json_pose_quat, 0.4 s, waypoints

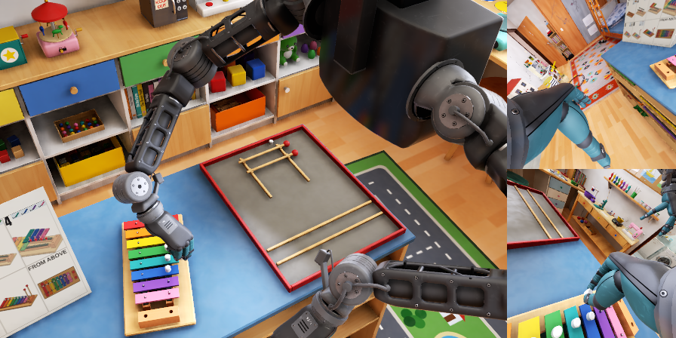R 474 -94 91, -1 3 -100, -45 89 3, 2, tips 15 35 124, 16 58 125, 7 45 62, -10 42 56. L 429 319 239, 0 0 -100, -100 0 0, 96, tips 15 12 123, 21 -106 124, 4 -106 125, -13 -107 122. Camera 716 664 1171, -36 -61 -71, -86 50 1
{"right": {"position": [0.474, -0.094, 0.091], "rotation": [0.002, 0.232, -0.973, -0.016], "gripper": 0.002, "thumb": [0.015, 0.035, 0.124], "index": [0.016, 0.058, 0.125], "middle": [0.007, 0.045, 0.062], "ring": [-0.010, 0.042, 0.056]}, "left": {"position": [0.429, 0.319, 0.239], "rotation": [0.000, -0.707, 0.707, 0.001], "gripper": 0.096, "thumb": [0.015, 0.012, 0.123], "index": [0.021, -0.106, 0.124], "middle": [0.004, -0.106, 0.125], "ring": [-0.013, -0.107, 0.122]}}

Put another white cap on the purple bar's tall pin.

{"right": {"position": [0.526, -0.070, 0.074], "rotation": [-0.001, 0.220, -0.975, -0.013], "gripper": 0.000, "thumb": [0.016, 0.047, 0.120], "index": [0.018, 0.044, 0.121], "middle": [0.007, 0.045, 0.063]}}
